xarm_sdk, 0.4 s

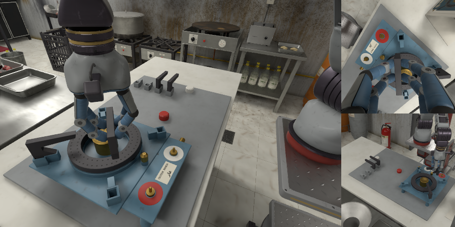R 758 363 186, 0 0 -100, 76 65 0, 8, tips 18 -13 146, 18 11 146, -18 12 146, -18 -12 146. Base. Camera 553 557 417, 31 -74 -59, -91 -41 4
arm.set_servo_cartesian([757.8, 362.6, 185.6, 179.9, 0.0, 130.5])
arm.set_gripper_position(56)
arm.move_thumb(18.3, -12.8, 145.9)
arm.move_index(18.4, 11.5, 146.0)
arm.move_middle(-18.4, 12.0, 146.1)
arm.move_ring(-18.4, -12.2, 146.3)
base.move(0.0, 0.0, 0.0)

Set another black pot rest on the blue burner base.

arm.set_servo_cartesian([734.1, 410.7, 160.7, 180.0, -0.1, 134.9])
arm.set_gripper_position(0)
arm.move_thumb(18.3, 2.3, 139.3)
arm.move_index(18.4, -11.4, 134.5)
arm.move_middle(-18.4, -11.2, 134.5)
arm.move_ring(-18.4, 11.8, 134.7)
base.move(0.2, 0.0, 0.0)
